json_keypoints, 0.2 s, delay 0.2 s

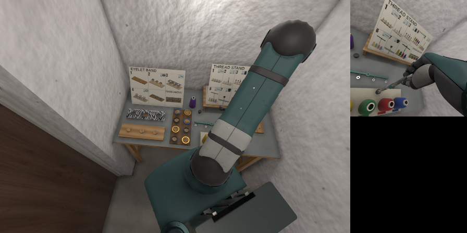R 273 -370 298, 0 0 -100, 47 -88 0, 3, tips 15 38 125, 21 58 126, 4 53 125. Base. Camera 1 143 1073, 46 -23 -86, -44 -90 0
{"arm": {"points": [273.5, -370.0, 417.5, 267.9, -359.9, 297.5, 278.7, -380.1, 297.5], "thumb": [15.3, 37.8, 124.6], "index": [20.9, 57.8, 125.8], "middle": [3.9, 53.4, 124.8]}, "base": [0.0, 0.0, 0.000]}

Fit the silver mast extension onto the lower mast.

{"arm": {"points": [268.0, -368.4, 412.0, 269.0, -359.3, 291.9, 277.3, -377.5, 292.3], "thumb": [18.5, 49.9, 120.5], "index": [20.0, 48.0, 121.8], "middle": [4.1, 51.8, 124.2]}}
